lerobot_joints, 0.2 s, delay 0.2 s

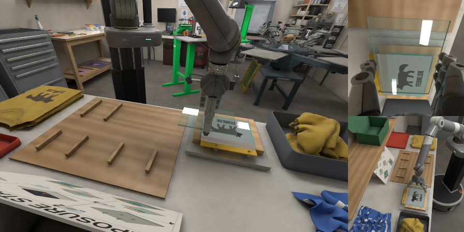R joints 1 56 27 87 -46 52 -117, 645 186 100, 0 0 -100, -79 61 0, 152, tips 0 -89 177, 30 90 178, 0 90 177, -30 91 178. Torso joints 884. Base. Camera 1049 -157 435, -75 36 -56, 40 91 4
{"j1.pos": 0.7, "j2.pos": 56.3, "j3.pos": 26.8, "j4.pos": 87.5, "j5.pos": -46.3, "j6.pos": 51.6, "j7.pos": -116.6, "grip.pos": 100, "thumb_x.pos": 0.0, "thumb_y.pos": -89.5, "thumb_z.pos": 177.1, "index_x.pos": 30.3, "index_y.pos": 89.9, "index_z.pos": 177.8, "middle_x.pos": 0.0, "middle_y.pos": 89.5, "middle_z.pos": 177.5, "ring_x.pos": -30.3, "ring_y.pos": 90.6, "ring_z.pos": 177.7, "t1.pos": 884.4, "forward.pos": 0.0, "left.pos": 0.0, "turn_left.pos": 0.0}

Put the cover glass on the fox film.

{"j1.pos": -5.3, "j2.pos": 61.5, "j3.pos": 26.7, "j4.pos": 75.6, "j5.pos": -46.8, "j6.pos": 58.1, "j7.pos": -118.2, "grip.pos": 93, "thumb_x.pos": 0.0, "thumb_y.pos": -74.5, "thumb_z.pos": 181.9, "index_x.pos": 30.3, "index_y.pos": 82.5, "index_z.pos": 180.4, "middle_x.pos": 0.0, "middle_y.pos": 77.9, "middle_z.pos": 181.2, "ring_x.pos": -30.3, "ring_y.pos": 85.9, "ring_z.pos": 179.5, "t1.pos": 884.5, "forward.pos": 0.0, "left.pos": 0.0, "turn_left.pos": 0.0}
